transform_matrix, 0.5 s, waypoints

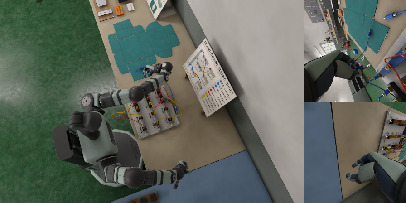R 496 -344 940, 63 -38 -67, -18 78 -60, 13, tips 13 22 105, 13 58 106, 5 36 62, -8 34 56. L 456 336 958, -70 -20 -68, 22 -97 7, 3, tips 14 -29 105, 13 -50 106, 6 -38 53, -8 -36 47. Base. Camera 316 -376 2408, 8 33 -94, 94 -33 -4
right matrix: -0.752 -0.180 0.635 0.496 -0.504 0.778 -0.376 -0.344 -0.426 -0.603 -0.675 0.940; gripper: 0.013; thumb: 0.013 0.022 0.105; index: 0.013 0.058 0.106; middle: 0.005 0.036 0.062; ring: -0.008 0.034 0.056
left matrix: 0.679 0.215 -0.702 0.456 0.100 -0.974 -0.202 0.336 -0.728 0.067 -0.683 0.958; gripper: 0.003; thumb: 0.014 -0.029 0.105; index: 0.013 -0.050 0.106; middle: 0.006 -0.038 0.053; ring: -0.008 -0.036 0.047
base: 0.000 0.000 0.000

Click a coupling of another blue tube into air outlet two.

right matrix: -0.751 -0.179 0.636 0.496 -0.504 0.777 -0.377 -0.345 -0.427 -0.603 -0.674 0.940; thumb: 0.013 0.022 0.104; index: 0.012 0.058 0.106
left matrix: 0.622 0.283 -0.730 0.426 0.182 -0.959 -0.216 0.305 -0.761 0.002 -0.649 0.912; gripper: 0.000; thumb: 0.015 -0.036 0.103; index: 0.014 -0.043 0.104; middle: 0.006 -0.037 0.055; ring: -0.008 -0.036 0.049
